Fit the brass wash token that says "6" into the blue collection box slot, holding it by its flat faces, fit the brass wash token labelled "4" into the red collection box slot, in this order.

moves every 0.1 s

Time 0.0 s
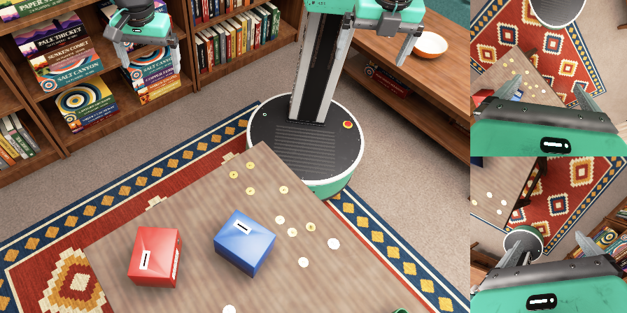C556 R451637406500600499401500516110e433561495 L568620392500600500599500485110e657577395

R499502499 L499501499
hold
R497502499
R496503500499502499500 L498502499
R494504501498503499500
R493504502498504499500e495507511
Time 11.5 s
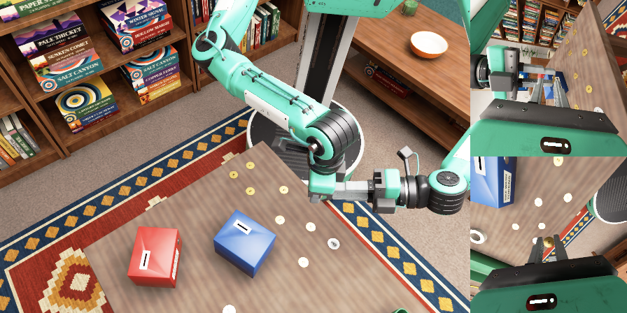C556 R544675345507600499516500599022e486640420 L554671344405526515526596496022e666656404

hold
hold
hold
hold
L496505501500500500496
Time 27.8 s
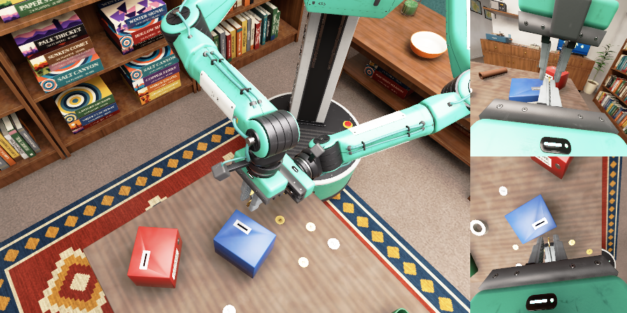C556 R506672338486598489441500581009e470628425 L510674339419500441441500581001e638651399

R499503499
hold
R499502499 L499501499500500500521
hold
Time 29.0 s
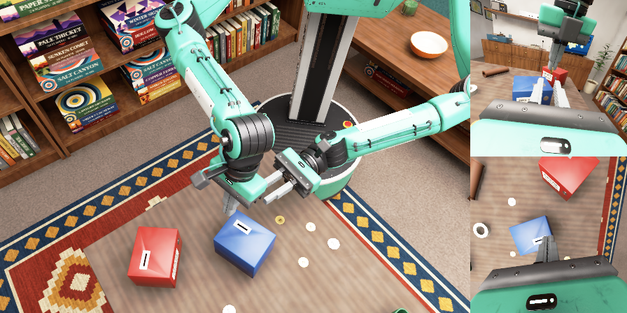C556 R495671332485597482429502570001e465627427 L514674342419500441441500581022e643651399

R461500480494483503500 L510502506
R462499480494484503500 L508502505
R461499480494484503500 L504502503
R460500480494484503500e493492503
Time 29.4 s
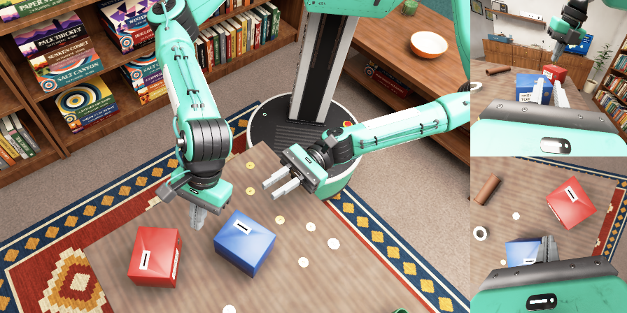C556 R478670324486594469413504550001e461626430 L519674345419500441441500581022e648651399

R461501480494483503500e495493502
R462501480494484503500
R462503480494484503500
R463506481494483503500
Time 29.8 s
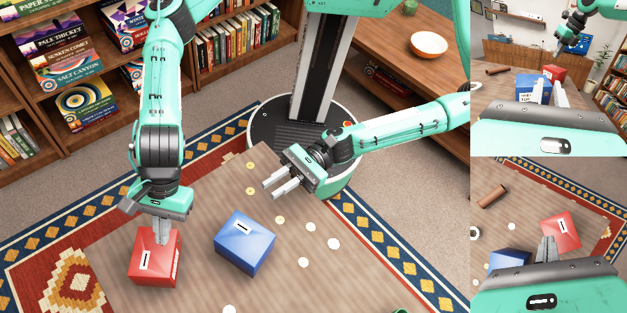C556 R459669314492590457403503524001e461625430 L519674345419500441441500581022e648651399

R470511484495485503500
R482516489496489503500
R493516494497493502500
R497510498
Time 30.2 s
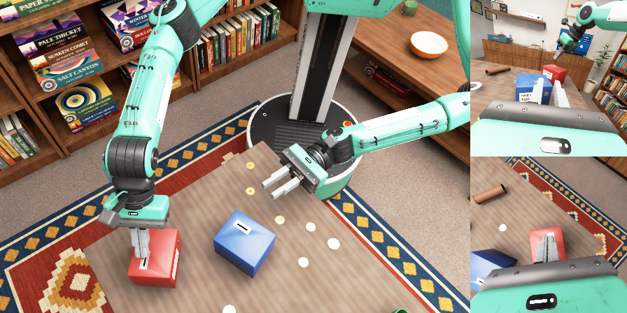C556 R451674310497587450400500506001e463627428 L519674345419500441441500581022e648651399

hold
hold
hold
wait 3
R499502498
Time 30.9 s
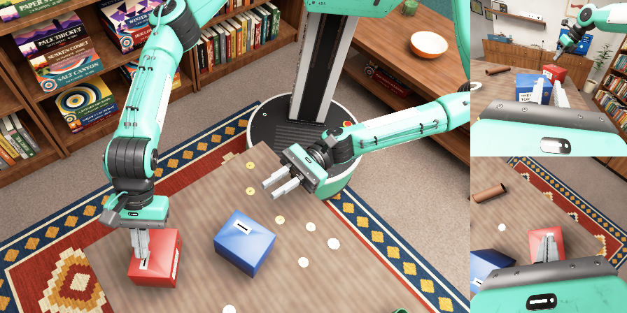C556 R450675310497587450400500506001e463627429 L519674345419500441441500581022e648651399

hold
hold
hold
R497507497500501500500
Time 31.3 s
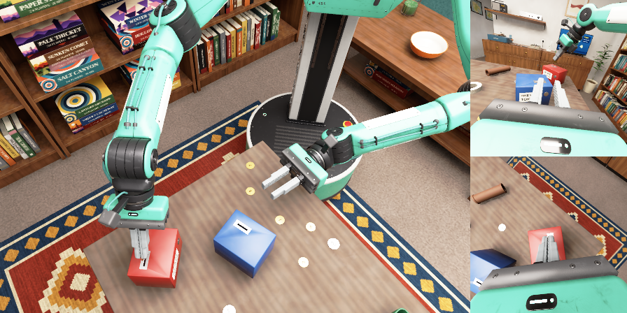C556 R450675310497587450400500506001e463627429 L519674345419500441441500581022e648651399

R496511496500502500500
R497512497
R498511498
R498511499
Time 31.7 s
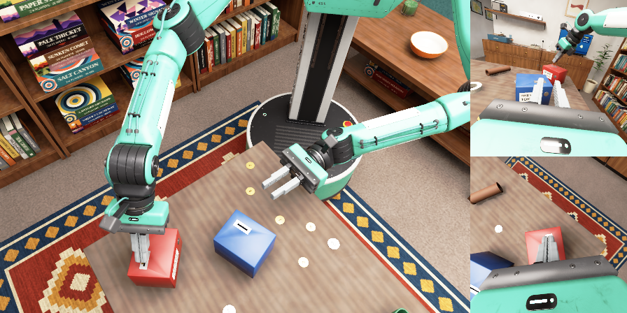C556 R450678309496586450400500508001e465628427 L519674345419500441441500581022e648651399

R498511499
R498511499
R499510499
R499507498
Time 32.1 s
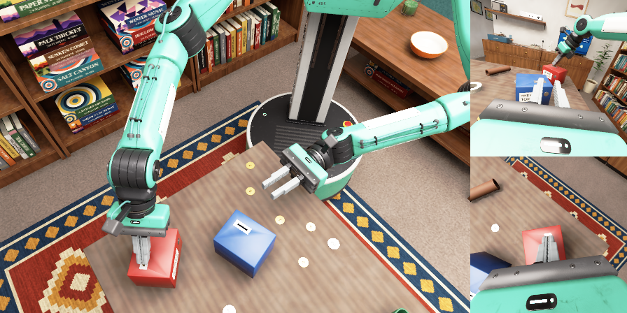C556 R449682309496587450400500508001e466630427 L519674345419500441441500581022e648651399

hold
hold
hold
R499502498500500499514
hold
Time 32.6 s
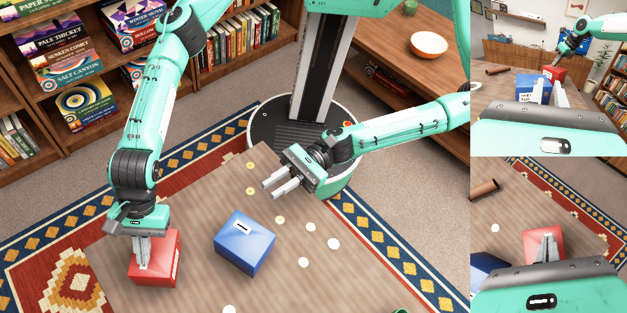C556 R450682309496587450400500508012e466630427 L519674345419500441441500581022e648651399

hold
hold
R499490501500500500521 L499493500e506487494
R499469506 L499477500
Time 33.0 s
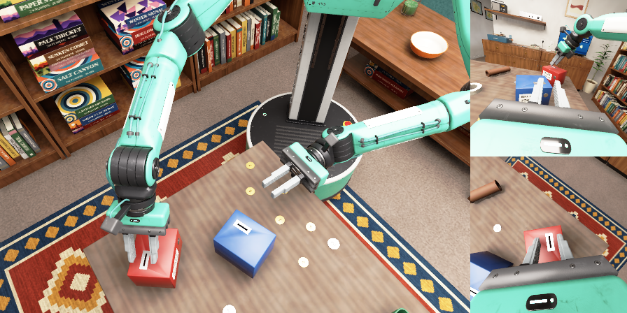C556 R450680309496587450400500508035e465630428 L519673345419500441441500581022e648650398

R499454512500500500505e473480514 L499465499
R499453518e471478517 L499464500500500499500
R499466516501500500500 L499474499
R499484508 L499487498
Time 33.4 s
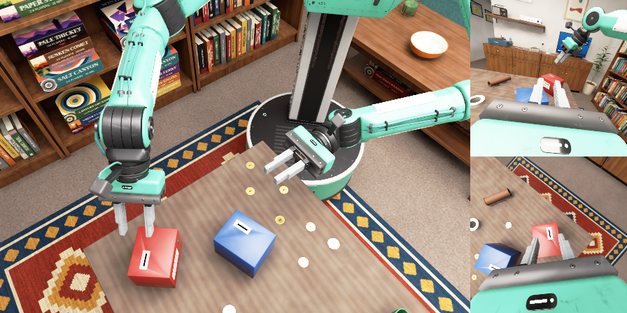C556 R450660316496587450400500508040e454622435 L519657345419500441441500581022e650638394

R499497501
L499501498
R499502499
R499502499
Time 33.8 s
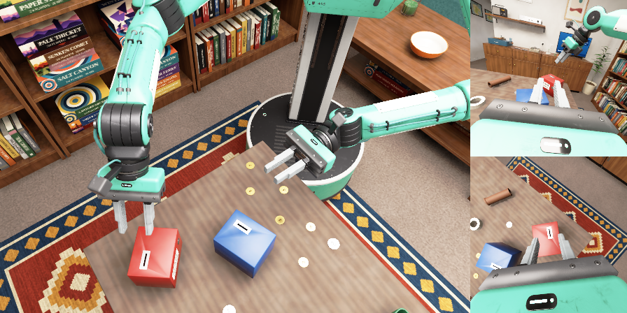C556 R450659317496587451400500508040e453622435 L519656345419500441441500581022e650637393

hold
hold
hold
hold
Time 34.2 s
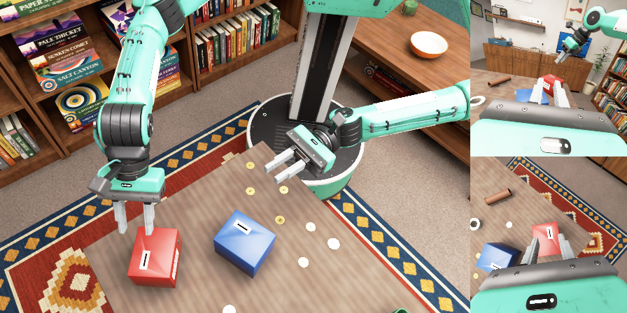C556 R450659316496587451400500508040e453622435 L519656345419500441441500581022e650637393

hold
hold
hold
hold
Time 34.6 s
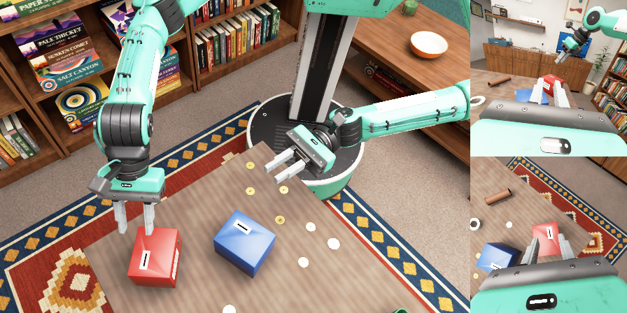C556 R450659316496587450400500508040e453622435 L519656345419500441441500581022e650637393

done
